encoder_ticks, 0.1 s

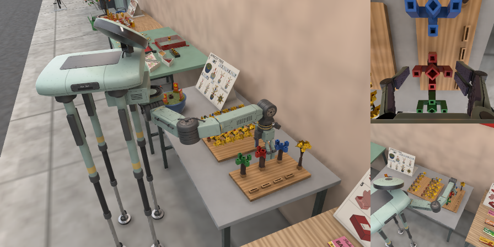R joints 67 99 -88 84 -81 93 -2, 750 -240 134, 0 0 -100, 33 -94 0, 100. Torso joints 600. Base. Camera 372 -1325 1070, 1 83 -56, 99 -7 -8
2814,3174,1047,3007,1123,3102,2027,100,600,0,0,2048

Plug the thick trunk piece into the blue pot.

2815,3172,1045,3009,1121,3099,2027,100,600,0,0,2048
